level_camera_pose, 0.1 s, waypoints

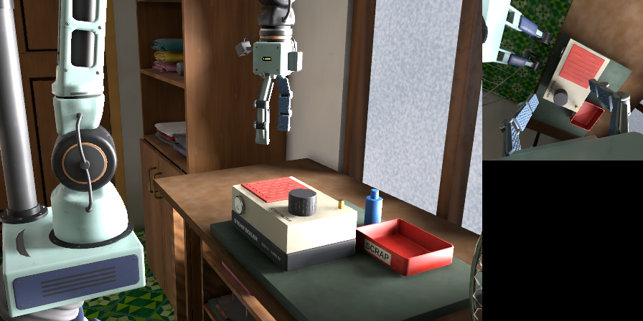R 67 219 968, 0 100 0, 40 0 92, 118. Base. Camera 494, 0 28 96, 100 0 0
R517555492500600500540500592118 B500500500

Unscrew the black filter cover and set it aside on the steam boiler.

R521559488499600500576500565111
